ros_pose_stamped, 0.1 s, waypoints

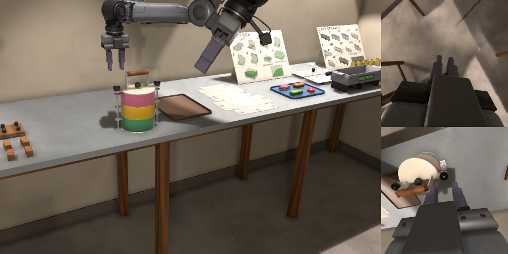R 473 -407 1069, 1 0 -100, 100 8 1, 35. L 411 246 1239, 56 0 -83, -47 -83 -32, 14. Base. Camera 777 1030 1469, -37 -84 -41, -92 38 4
right_pose: {position: {x: 0.4726, y: -0.4069, z: 1.0693}, orientation: {x: 0.679, y: 0.734, z: 0.001, w: 0.002}}
right_gripper: {position: 0.0352}
left_pose: {position: {x: 0.4114, y: 0.2463, z: 1.2390}, orientation: {x: -0.913, y: 0.283, z: -0.282, w: 0.086}}
left_gripper: {position: 0.0144}
base: {forward: 0.0000, left: 0.0000, turn_left: 0.000}

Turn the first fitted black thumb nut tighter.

right_pose: {position: {x: 0.4716, y: -0.4080, z: 1.0322}, orientation: {x: 0.679, y: 0.734, z: 0.001, w: 0.002}}
left_pose: {position: {x: 0.4110, y: 0.2462, z: 1.2386}, orientation: {x: -0.913, y: 0.283, z: -0.282, w: 0.085}}
base: {forward: 0.0001, left: 0.0002, turn_left: 0.000}
